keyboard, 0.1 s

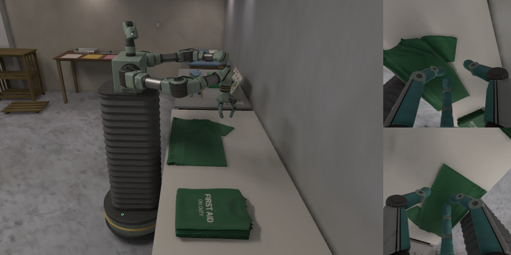R 200 646 1476, 0 100 0, -100 0 -1, 32, tips 0 -45 147, 12 7 147, -12 6 147. L 255 646 1971, 11 99 0, 99 -11 1, 31, tips 0 45 146, 11 -6 147, -12 -7 147. Base. Camera 983, 1 44 90, 100 -2 0

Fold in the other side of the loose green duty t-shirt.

R> a1 f9 L> f9
